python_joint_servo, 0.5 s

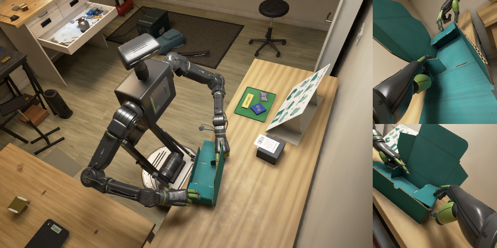R joints -23 61 15 111 98 -37 -32, 422 -344 924, 27 33 -90, 82 41 40, 45, tips 16 35 123, 26 96 124, 3 96 123, -10 41 66, -21 39 59. L joints 46 29 -73 100 44 -31 11, 459 -62 860, 18 -33 -93, -47 80 -37, 0, tips 20 -89 77, 37 -139 101, 6 -40 64, -10 -38 58, -22 -38 54. Torso joints 452. Base. Camera 751 -705 2138, -36 49 -79, 87 47 -11
right.servo_j([-0.399, 1.064, 0.266, 1.933, 1.710, -0.653, -0.567])
right.gripper.move(0.045)
right.move_thumb(0.016, 0.035, 0.123)
right.move_index(0.026, 0.096, 0.124)
right.move_middle(0.003, 0.096, 0.123)
right.move_ring(-0.010, 0.041, 0.066)
right.move_little(-0.021, 0.039, 0.059)
left.servo_j([0.802, 0.498, -1.271, 1.738, 0.761, -0.548, 0.183])
left.gripper.move(0.000)
left.move_thumb(0.020, -0.089, 0.077)
left.move_index(0.037, -0.139, 0.101)
left.move_middle(0.006, -0.040, 0.064)
left.move_ring(-0.010, -0.038, 0.058)
left.move_little(-0.022, -0.038, 0.054)
torso.move(0.452)
base.move(0.000, 0.000, 0.000)

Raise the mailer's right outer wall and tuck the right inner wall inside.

right.servo_j([-0.443, 0.877, 0.353, 1.950, 1.773, -0.626, -0.831])
right.gripper.move(0.032)
right.move_thumb(0.013, 0.050, 0.122)
right.move_index(0.025, 0.095, 0.124)
right.move_middle(0.004, 0.096, 0.125)
right.move_little(-0.022, 0.040, 0.059)
left.servo_j([0.802, 0.490, -1.281, 1.726, 0.758, -0.563, 0.179])
left.move_thumb(0.019, -0.089, 0.077)
left.move_index(0.037, -0.133, 0.107)
